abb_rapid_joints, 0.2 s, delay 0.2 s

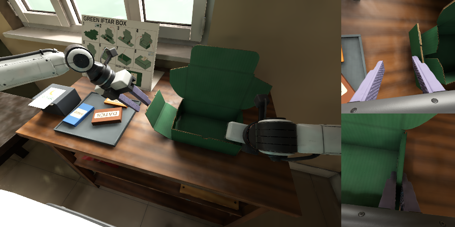R joints 96 33 -115 119 -135 71 -79, 509 -115 36, 60 0 -80, 0 -100 0, 9. L joints 78 68 -84 105 96 -56 38, 513 241 74, 31 -45 -84, 0 -88 47, 62. Torso joints 290. Base. Head 17 47. Camera 146 24 479, 65 20 -73, 29 -96 0
T_ROB_R: MoveAbsJ [96.3,32.7,-115.1,119.3,-135.2,70.7,-79.2], vmax, fine, tool0;
T_ROB_R: g_MoveTo 8.7;
T_ROB_L: MoveAbsJ [78.3,68.0,-83.6,105.3,96.3,-55.9,38.0], vmax, fine, tool0;
T_ROB_L: g_MoveTo 61.6;
Set_torso [290.1];
Set_base [0.0,0.0,0.0];
Set_head [16.8,47.0];

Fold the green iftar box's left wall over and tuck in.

T_ROB_R: MoveAbsJ [95.8,32.8,-115.5,118.9,-135.2,70.1,-79.5], vmax, fine, tool0;
T_ROB_R: g_MoveTo 0.0;
T_ROB_L: MoveAbsJ [76.6,65.4,-84.4,110.8,93.6,-44.6,47.8], vmax, fine, tool0;
